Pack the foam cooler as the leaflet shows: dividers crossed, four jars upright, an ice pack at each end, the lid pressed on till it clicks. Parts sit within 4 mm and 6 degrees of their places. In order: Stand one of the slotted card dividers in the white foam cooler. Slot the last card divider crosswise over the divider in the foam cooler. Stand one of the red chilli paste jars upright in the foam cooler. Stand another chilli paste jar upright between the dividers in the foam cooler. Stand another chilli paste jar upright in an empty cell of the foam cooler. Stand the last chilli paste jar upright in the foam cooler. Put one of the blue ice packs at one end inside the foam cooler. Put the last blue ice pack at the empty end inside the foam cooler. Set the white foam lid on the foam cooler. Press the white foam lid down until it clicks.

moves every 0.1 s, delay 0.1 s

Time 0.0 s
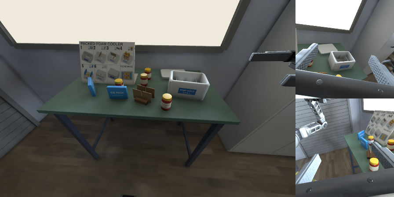C540 R567527305404510525525496597110e616579248 L476491327566515574576486436110e394538289

hold
R500497500 L500497500
R500490500e500490500 L500490500e500490500
R500483500e499482499 L500483500e499482499
R500481500e499480499 L500481499e499480499
R500485500e500484500 L500485500e500484500
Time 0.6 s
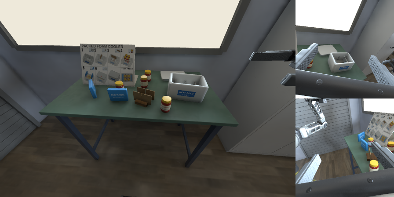C540 R567526305404510525525496597110e616580248 L476491327566515574576486436110e394539289

R500492500e500492500 L500491501e500491500
hold
hold
L500500500
B498500493
B495500478
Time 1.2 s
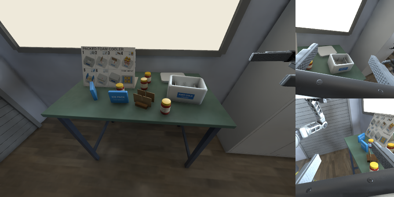C540 R567527305404510525525496597110e616579248 L476491327565515574576486436110e394538289

B490500460
R502500499 L502500499 B487501447
B486501443
B486501446
B489500457
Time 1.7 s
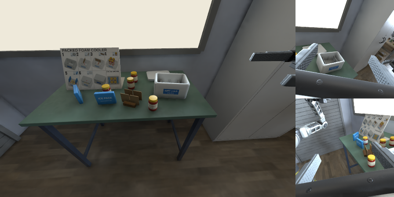C540 R567527305404510525525496597110e616579248 L476491327566515574576486436110e394538289

B494500474
R499500501 L499500501 B500500489
R498500502 L498500501 B507500489
B516500477
B524499461
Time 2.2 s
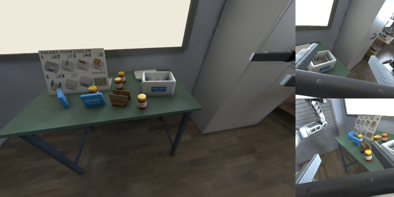C540 R567526305404510525525496597110e616579248 L476491326565515574576486436110e394538289

R502501501 L502501502 B531498448
B537498438
R501500500 B541498432
B542497430
L501500501 B541497431
